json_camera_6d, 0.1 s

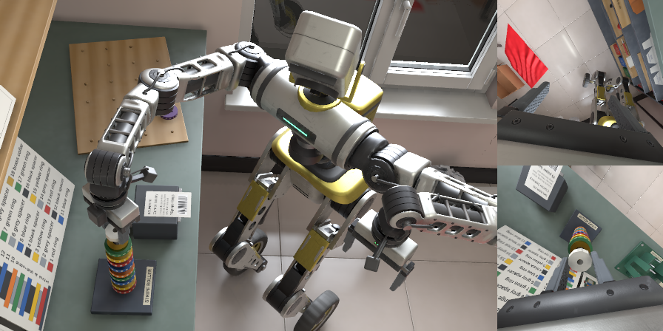R -273 133 1214, -10 61 78, 75 56 -35, 41. L 247 200 1196, -9 61 78, -72 -59 37, 110. Base. Camera 1323, 9 -61 -78
{"right": {"position": [-0.273, 0.133, 1.214], "rotation": [0.654, -0.555, 0.513, 0.750, 0.563, -0.347], "gripper": 0.041}, "left": {"position": [0.247, 0.200, 1.196], "rotation": [-0.689, 0.529, -0.496, -0.719, -0.587, 0.372], "gripper": 0.110}, "base": [0.000, 0.000, 0.000]}

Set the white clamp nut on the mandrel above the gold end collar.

{"right": {"position": [-0.273, 0.134, 1.217], "rotation": [0.655, -0.555, 0.513, 0.750, 0.563, -0.348], "gripper": 0.031}, "left": {"position": [0.247, 0.200, 1.196], "rotation": [-0.689, 0.529, -0.496, -0.719, -0.587, 0.372], "gripper": 0.110}, "base": [0.000, 0.000, 0.000]}
